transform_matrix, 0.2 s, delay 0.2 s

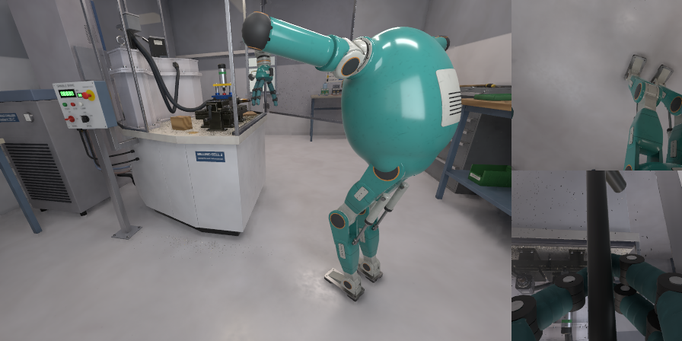R 402 -268 1114, 45 59 -67, -80 60 0, 0, tips 0 -5 143, 12 6 146, -12 3 146. L 322 374 1000, -15 7 -99, 28 -95 -11, 126, tips 0 75 145, 12 -74 147, -12 -74 147. Base. Camera -459 969 1067, 77 -52 -37, -57 -82 -4
right matrix: -0.402 -0.799 0.448 0.402 -0.540 0.602 0.589 -0.268 -0.740 -0.005 -0.673 1.114; gripper: 0.000; thumb: 0.000 -0.005 0.143; index: 0.012 0.006 0.146; middle: -0.012 0.003 0.146
left matrix: 0.947 0.283 -0.151 0.322 0.295 -0.953 0.067 0.374 -0.125 -0.108 -0.986 1.000; gripper: 0.126; thumb: 0.000 0.075 0.145; index: 0.012 -0.074 0.147; middle: -0.012 -0.074 0.147
base: 0.000 0.000 0.000

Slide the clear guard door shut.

right matrix: -0.400 -0.799 0.448 0.414 -0.538 0.601 0.591 -0.174 -0.742 -0.004 -0.670 1.114; thumb: 0.000 -0.006 0.143; index: 0.012 0.007 0.146
